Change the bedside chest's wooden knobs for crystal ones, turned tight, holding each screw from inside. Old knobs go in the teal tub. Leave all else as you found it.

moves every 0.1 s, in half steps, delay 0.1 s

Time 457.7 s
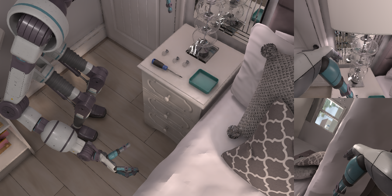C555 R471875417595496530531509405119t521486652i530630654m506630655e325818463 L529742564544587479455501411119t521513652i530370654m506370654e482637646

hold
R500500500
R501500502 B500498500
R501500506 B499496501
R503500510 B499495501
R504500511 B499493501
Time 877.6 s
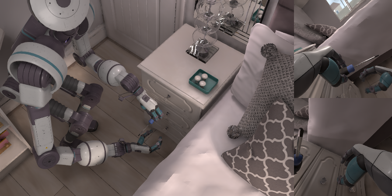C555 R502921475565499576575517436049t521523653i533592654m509593655e362857416 L502878483532593483430535562024t520466653i533423654m508420654e390861589

R500460500e499458503 L500460500e500458500
R499462498e499458503 L501460502e500458500
R500458500e499458503 L501456502e502458499
R500458500e499458503 L500458500e502460499
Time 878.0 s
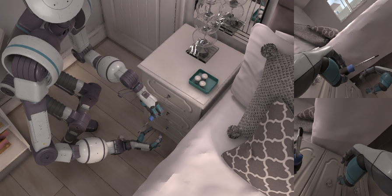C555 R502913475565500576575517436049t521523653i533592654m509593655e362848417 L502869483532593483430535562024t520466653i533423654m508420654e390852589

R500460500e499460503 L500460500e502460499
R500458500e497460502 L500458500e502462499
R500458500e497460502 L500456500e502462499
R500460500e498460501 L500458500e502462499
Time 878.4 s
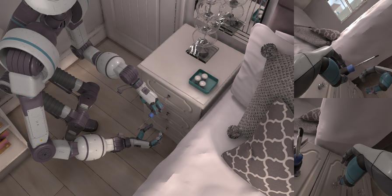C555 R502905475565500576575517436049t521523653i533592654m509593655e362839417 L502862483532593483430535562024t520466653i533423654m508420654e390844589

R500462500e501462502 L500462500e500462500
R500458500e498462501 L500458500e502462499
R500460500e497462502 L500458500e502462499
R500458500e497462502 L500458500e502462499
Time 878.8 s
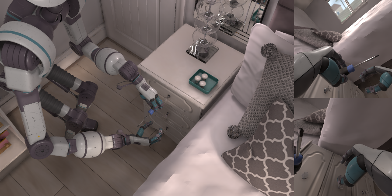C555 R503896475565499576575517436049t521523653i533592654m509593655e361831417 L502853483532593483430535562024t520466653i533423654m508420654e390836589

R500458500e497462502 L500458500e502462499
R502460499e500462500 L500460500e502462499
R500462500e501462502 L500462500e502462499
R500458500e498460501 L500458500e502462499
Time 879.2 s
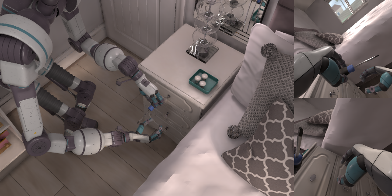C555 R503886475565500576575517436049t521523653i533592654m509593655e361823418 L502843483532593483430535562024t520466653i533423654m508420654e390828589

R500458500e498460501 L500456500e502460499
R500456500e498460501 L500456500e502460499
R500458500e499460503 L500458500e502460499
R500458500e499460503 L500460500e502458499
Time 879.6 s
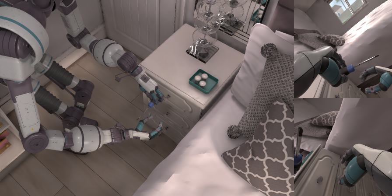C555 R503878475565500576575517436049t521523653i533592654m509593655e360814418 L502835483532593483430535562024t520466653i533423654m508420654e390819589

R500460500e499458503 L500460500e500458500
R500460500e502458503 L500458500e500458500
R500464500e502458503 L498462501e498456501
R498470501e506458506 L498470501e497456502
